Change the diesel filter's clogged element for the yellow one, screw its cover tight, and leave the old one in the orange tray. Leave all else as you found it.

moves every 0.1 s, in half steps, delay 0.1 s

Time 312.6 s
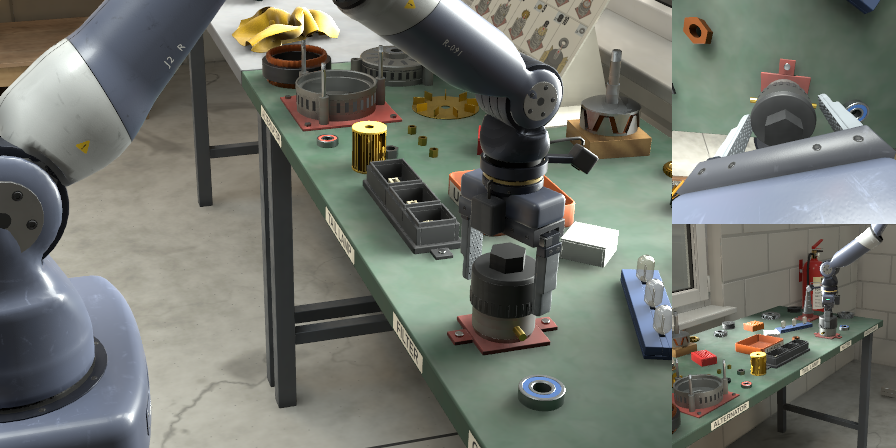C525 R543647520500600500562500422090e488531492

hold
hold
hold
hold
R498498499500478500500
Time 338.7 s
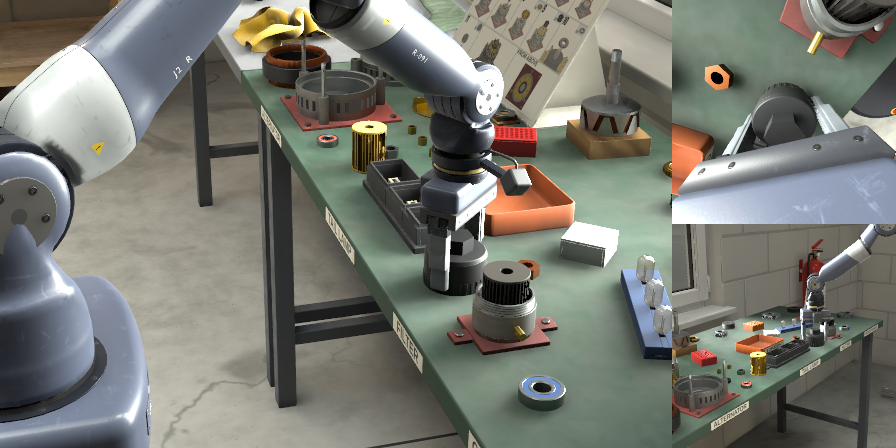C525 R533657551500600499448499415081e485542511

hold
hold
hold
R499494497
R500482496501500498500
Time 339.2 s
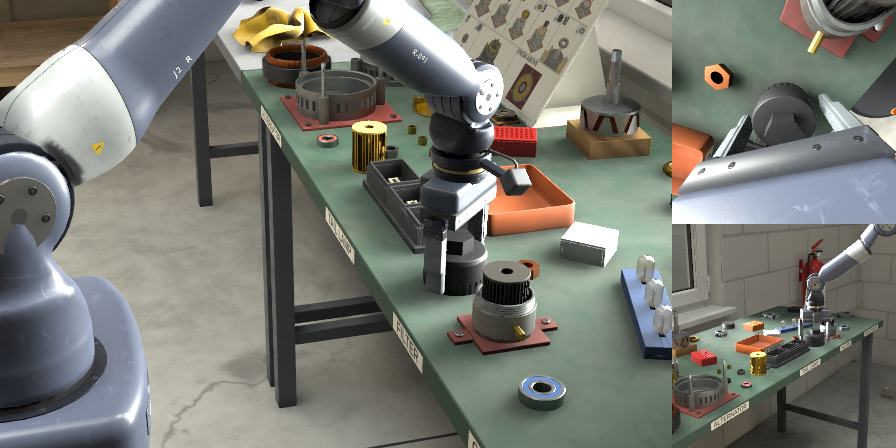C525 R533657551500600499448499415096e485542511

R499462493499498497500
R499436490497496496500
R499418486495494493500
R500422475493490484500
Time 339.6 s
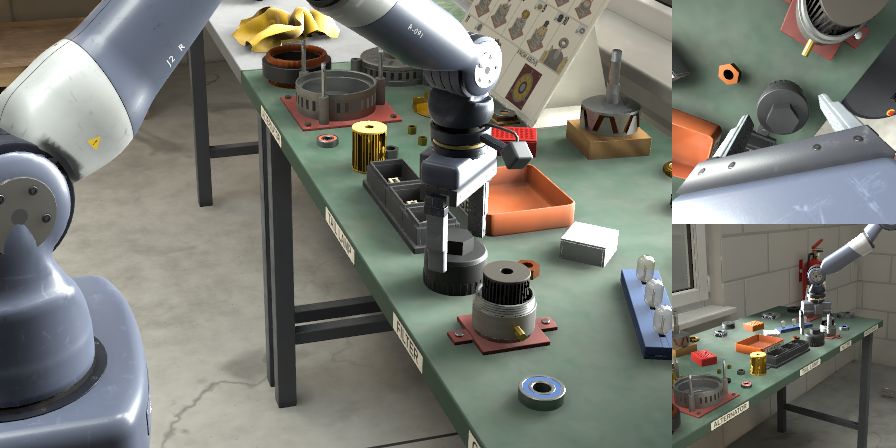C525 R533647550502600498449500414096e482537509

R503438465489486478500
R505462462487484474500
R506480460486482472500
R505486459489482471500
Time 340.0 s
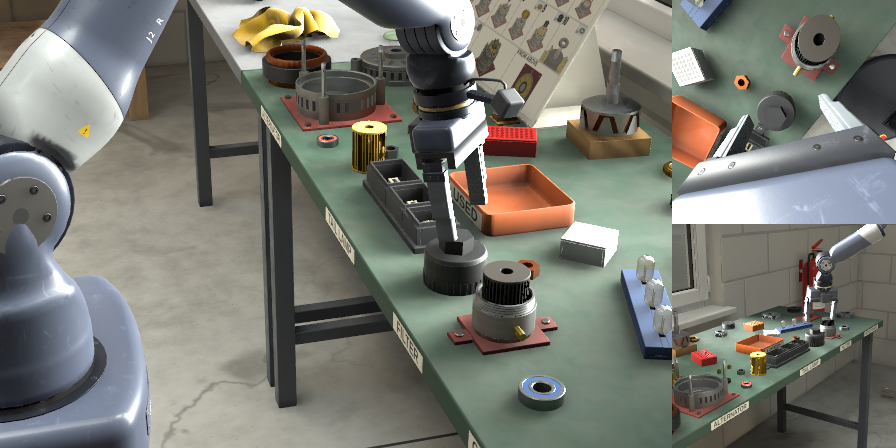C525 R534636543520598491459500409096e474526504

R504486461489482471500
R504486461491482472500
R505484462491482472500
R505484462492482470500
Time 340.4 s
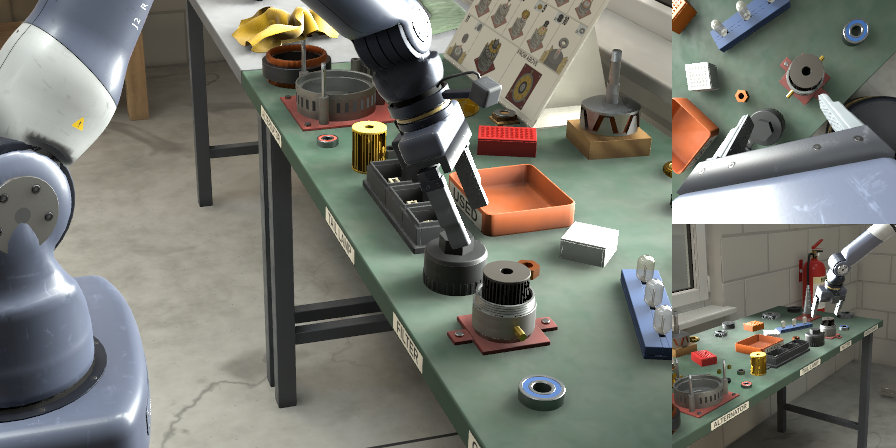C525 R535633534542590488472500404096e468520501

R504488463494484469500
R504494463494484469500
R506504464494482469500
R505520466496482470500
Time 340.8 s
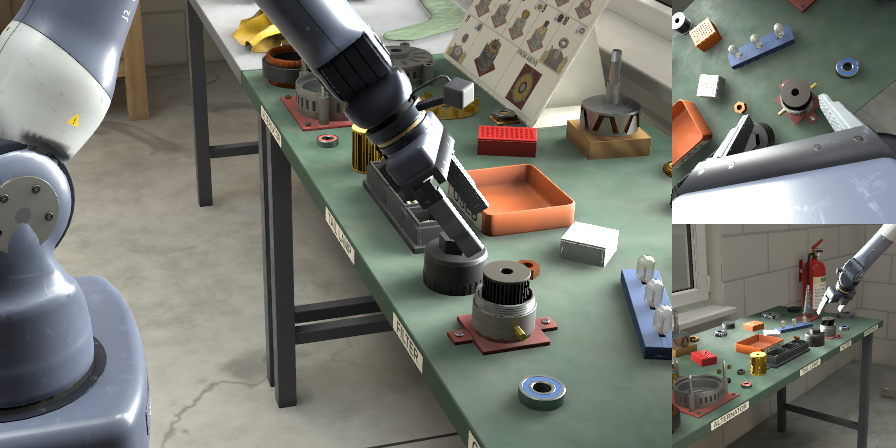C525 R536631526562578490485500401096e464516499

R507532467497484473500
R522538478500488479500
R537544486501492487500
R540538495
